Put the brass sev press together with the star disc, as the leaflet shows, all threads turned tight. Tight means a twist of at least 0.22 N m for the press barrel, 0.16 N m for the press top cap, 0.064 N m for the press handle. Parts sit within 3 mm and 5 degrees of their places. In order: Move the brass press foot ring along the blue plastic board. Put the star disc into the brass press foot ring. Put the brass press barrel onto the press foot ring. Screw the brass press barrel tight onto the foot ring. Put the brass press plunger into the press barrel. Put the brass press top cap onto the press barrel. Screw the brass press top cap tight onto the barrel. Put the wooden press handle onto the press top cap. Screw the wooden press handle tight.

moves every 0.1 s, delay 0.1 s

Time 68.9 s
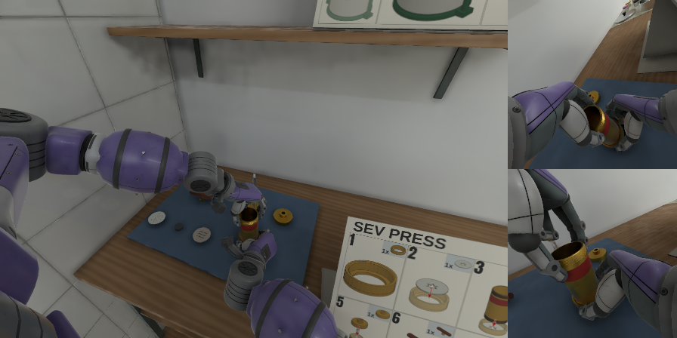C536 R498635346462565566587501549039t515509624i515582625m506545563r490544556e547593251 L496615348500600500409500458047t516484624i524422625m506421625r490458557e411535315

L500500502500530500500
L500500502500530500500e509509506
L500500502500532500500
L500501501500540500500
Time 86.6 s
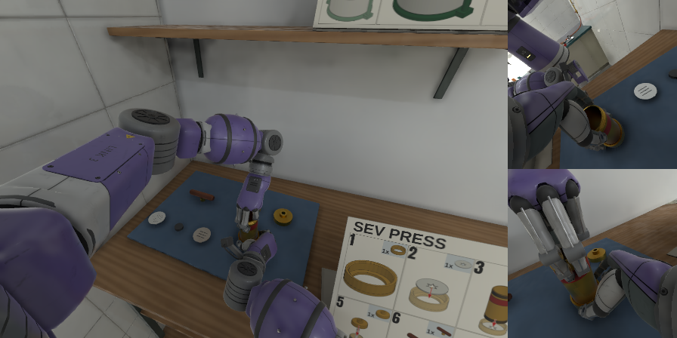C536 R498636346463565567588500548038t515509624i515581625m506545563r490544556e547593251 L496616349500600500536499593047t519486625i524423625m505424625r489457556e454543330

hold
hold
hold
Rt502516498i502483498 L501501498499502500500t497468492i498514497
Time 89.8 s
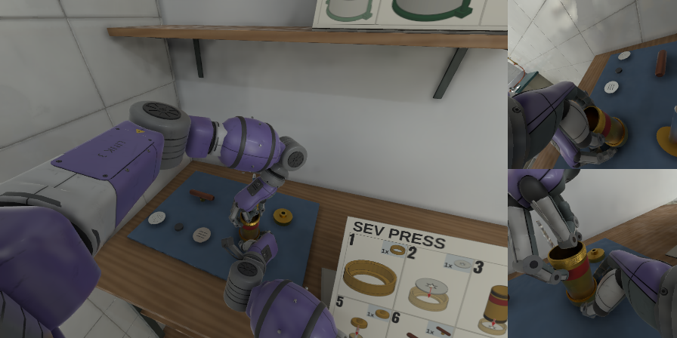C536 R499636346464565567588500548033t515514624i514582626m506543574r490540566e547593251 L496615349501600501589499545047t515487624i524424625m507424625r489457556e459540331

Ri502494500 Lt498466491m499515495
hold
hold
R500500500500500500500
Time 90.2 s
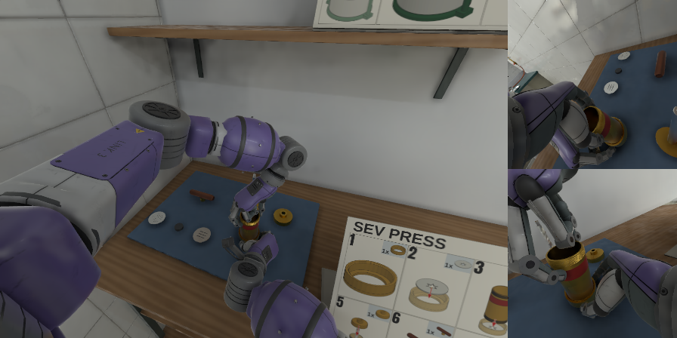C536 R499636346464565567588500547032t515514624i515579626m506543574r490540566e547593250 L496615349500600501589499545047t514486624i524424625m507423625r489457556e459540330

Lt500467492m499517495
hold
hold
R500500500500500500500
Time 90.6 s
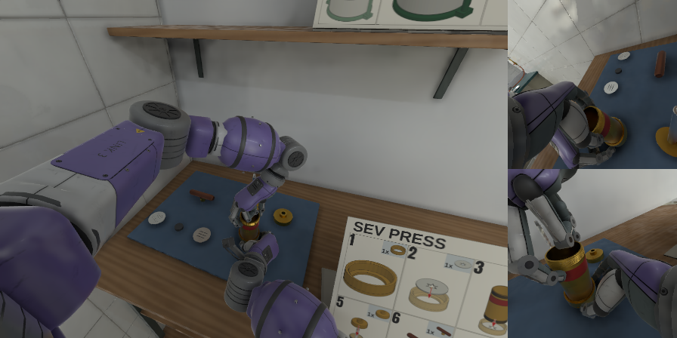C536 R500636346465565567588500547032t515514624i516578626m506543574r490540566e547593250 L496615349500600501589499545047t513486624i524424625m506422625r489457556e459540330

Ri501497499
Rt501501500i501498499
hold
R500500500t501501501
Ri500499500
hold
Lt502467492i499515497
hold
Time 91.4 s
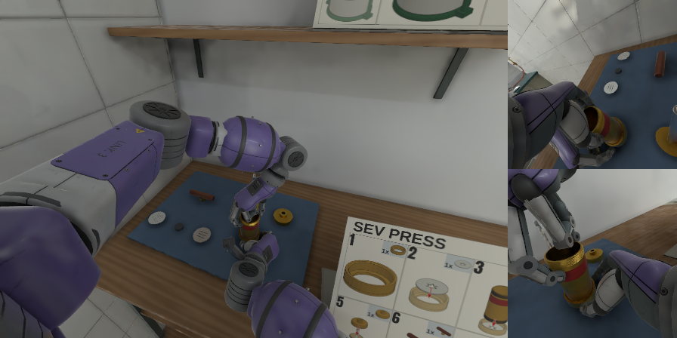C536 R500636346464565567588500547032t515514625i516578625m506543574r490540566e547593250 L496615349500600501589499545047t513486624i524424625m506422625r489457556e459540330

R499500500t500496500i500505501 L500501499499499500500
R497499501500499500500t500489499i500512500 L500501500498497499500t502468493
R497499501500498500500t500483499i500518500 L499501501497495499500
R499500501500499500500t500489499i500512499 L498501502496492499500
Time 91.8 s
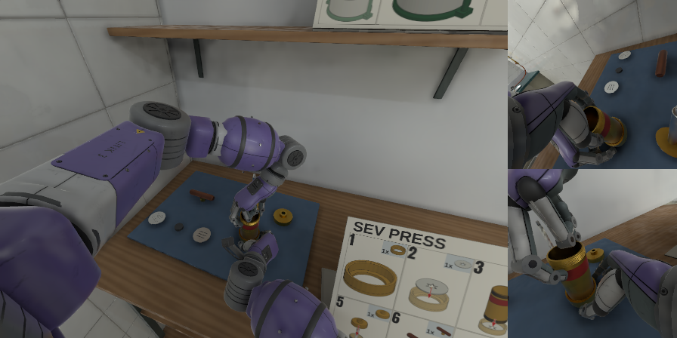C536 R499636346464565566588500548043t515507625i515587626m506543574r490540566e547593250 L496615350501600500588499547047t513486624i525424625m506422625r489457556e459540330

Rt500495500i500504500 L499502503495489498500
L499501504495488498500
L498500504496489498500t504468493i498514498
L498500504496490498500
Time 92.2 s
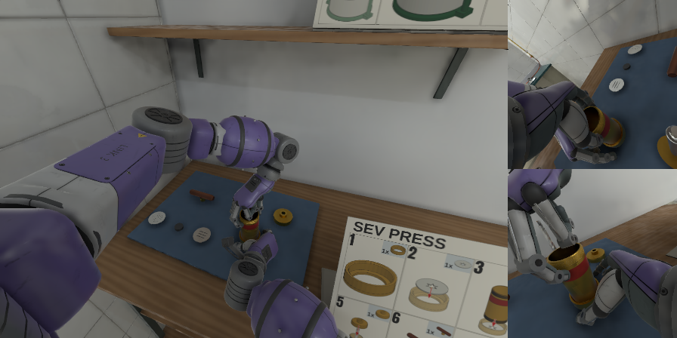C536 R499636346463565566588500548055t515499625i515595625m506543574r490540566e547593251 L496616351504600493579501561047t512486624i525425625m506422625r489457556e459543330

L498500504497492498500
L499501502498495498500
L499501501499497499500t505469493m500516495
hold
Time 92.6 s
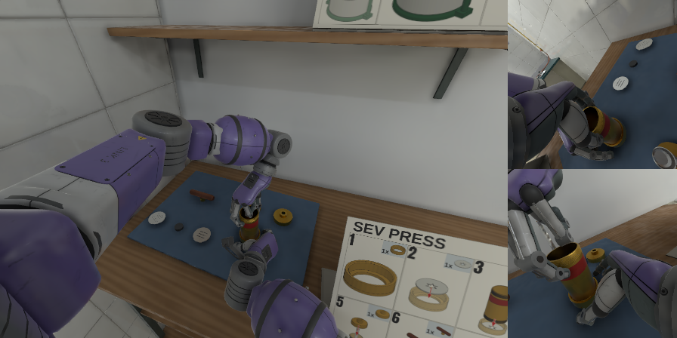C536 R499636346463565566588500548055t515499625i515594625m506543574r490540566e547593251 L495616352508599490574501567047t513486624i524424625m506422625r489457556e459544330

hold
R499500501t500502500i500498500 L499501500500499500500t504475495i498511498m500513496
R498499503t500503500i500497500 Lt501490499i499504499m500505499
R497499504501500500500t500509501i500490501m500500498r500501498 Lt500501500i500499500m500499500
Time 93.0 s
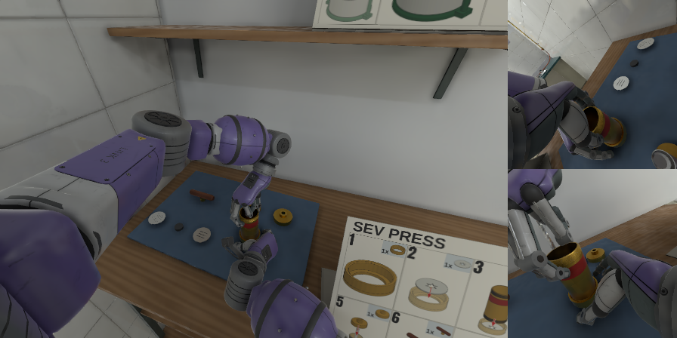C536 R498636346463565566588500548053t515500625i515593625m506543574r490540566e547593251 L495616352508599490573501568048t513486624i524424625m506422625r489457556e459544330

R497498505501499500500t500501500i500498500m500501500r500500501 Lt500501500
R497499506i500502500m500500501r500500501 Lt501501500i500498500m500498500
R498498506500499500500i500505499m500500501 L500500500500499501500t501501500i500497500m500498500
R498499504i500502500 L501500499503494503500t501504500i500494500m500495500r500501501
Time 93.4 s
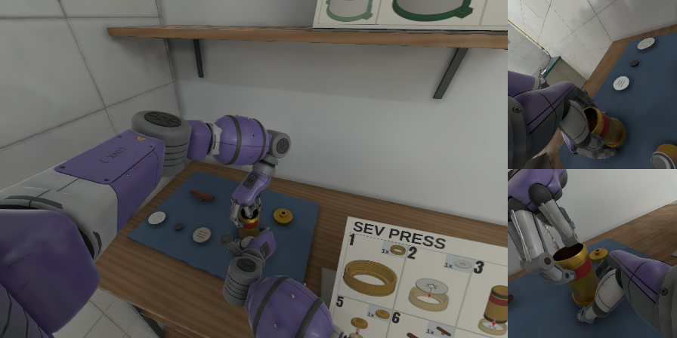C536 R497635348463565566587500549050t515503625i515591626m506544574r490540566e545592252 L495616352507599490573501568052t513489624i524423625m506420625r489457556e459544330

R499499502501499500500 L503499498506489505500t502508500i500491500m500491500r500502505
L504499498506480506500t502505500m500494500r501503506
R500499501 L503499498504471505500t501502500r501502507e496499500
L501500499502464503500t501499500r500501505
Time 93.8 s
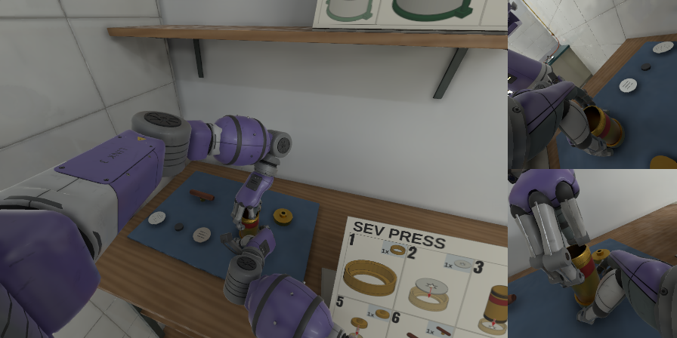C536 R497635349462564567587500550051t515502625i515592626m506544574r490540566e545592252 L496616351501600499551501586067t515495624i524413625m506413625r490460562e458544330

L499500501501460501500r500500504
L499500500500459500500
L500500500500458500500e473501497
L500500500499459500500
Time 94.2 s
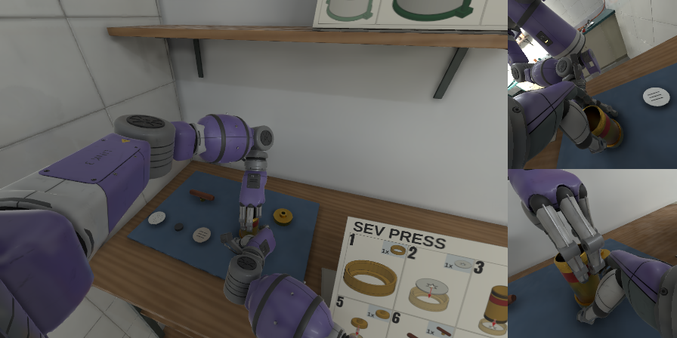C536 R497635349462564567587500550051t515502625i515592626m506543574r490540566e545592252 L496616351500600500495500600066t515494624i524413625m506413625r490460566e449545329

L500500500500459500500
L499500500500459500500e462497493
L499500500500460499500
L499500500500463499500
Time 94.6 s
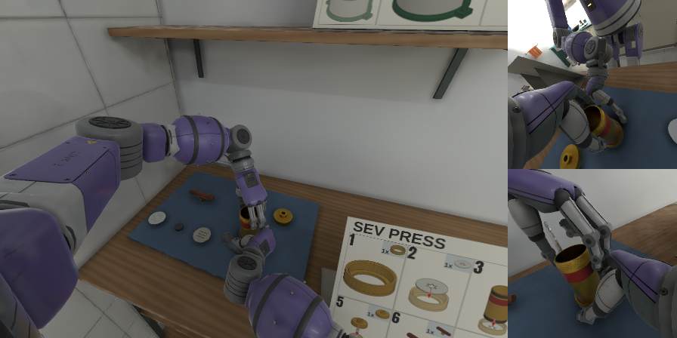C536 R497635349462564567587500550051t515502625i515592626m506544574r490540566e545592252 L496616351499600500439500580066t515494624i524413625m506413625r490460566e435544326

R500500501 L500499500500468499500
L500500500500475500500
Rm499500501 L500500500500483500500
L500500500500491500500
